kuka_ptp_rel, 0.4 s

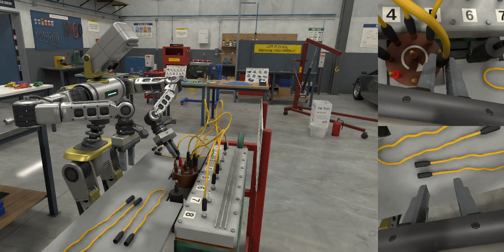R joints 107 77 -104 112 -86 91 -142, 381 -361 197, 0 0 -100, -6 -100 0, 39. L joints 96 8 -116 108 44 -68 103, 459 -44 122, 63 -15 -76, -23 -97 -1, 16. Torso joints 467. Base. Camera 830 -1159 610, -26 92 -28, 96 27 2

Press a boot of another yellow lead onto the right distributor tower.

R: PTP_REL {A1 0.07, A2 0.03, A3 0.04, A4 0.04, A5 0.04, A6 0.08, A7 0.02}
L: PTP_REL {A1 -0.11, A2 -1.45, A3 -1.29, A4 -5.36, A5 1.03, A6 3.84, A7 -1.99}
L: GRIP(0.3)
